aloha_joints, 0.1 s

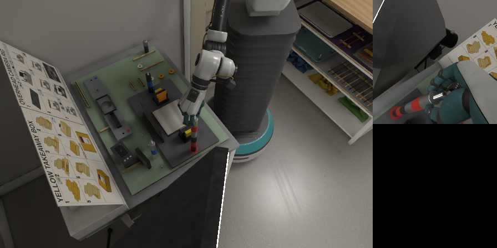R joints 32 11 98 -9 -98 28, 545 -347 1073, 1 2 -100, 82 -58 0, 18, tips 14 29 124, 24 62 125, 6 62 124, -9 40 58, -21 40 53. Torso joints 447. Base. Camera 1103 -390 1948, -53 1 -85, 4 100 -1
[0.566, 0.188, 1.706, -0.155, -1.712, 0.496, 0.19, 0.014, 0.029, 0.124, 0.024, 0.062, 0.125, 0.006, 0.062, 0.124, -0.009, 0.040, 0.058, -0.021, 0.040, 0.053, 0.447, 0.000, 0.000, 0.000]

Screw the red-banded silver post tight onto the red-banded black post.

[0.665, 0.063, 1.500, -0.524, -1.802, 0.870, 0.03, 0.018, 0.042, 0.121, 0.023, 0.058, 0.124, 0.006, 0.059, 0.123, -0.009, 0.041, 0.057, -0.021, 0.040, 0.052, 0.447, 0.000, 0.000, 0.000]
